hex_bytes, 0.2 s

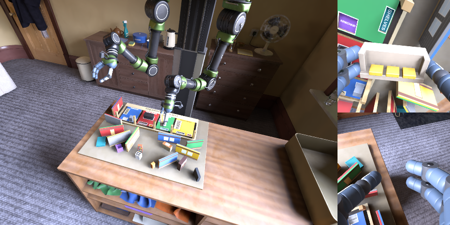R -362 492 791, -51 64 -57, -83 -20 52, 30, tips 0 -24 146, 12 23 147, -12 23 147. L 23 675 677, -19 98 1, 6 2 -100, 75, tips 0 46 145, 12 -46 147, -12 -46 147. Base. Camera 825, 6 68 73, 100 -8 0

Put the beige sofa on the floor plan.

800800800800800800C2B800800800800800800800800800A4168780484480B99B857800800800800800800800800800800800800
